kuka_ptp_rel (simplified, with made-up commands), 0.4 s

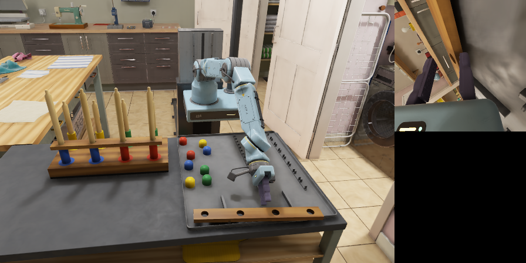R joints -10 69 -7 60 -132 10 49, 886 64 896, 84 -7 -53, -53 4 -85, 36. Torso joints 549. Base. Camera 1456 -220 1478, -86 11 -49, 12 99 1

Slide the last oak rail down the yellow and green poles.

PTP_REL {A1 -2.49, A2 4.44, A3 -7.91, A4 -6.74, A5 4.58, A6 -5.82, A7 4.95}
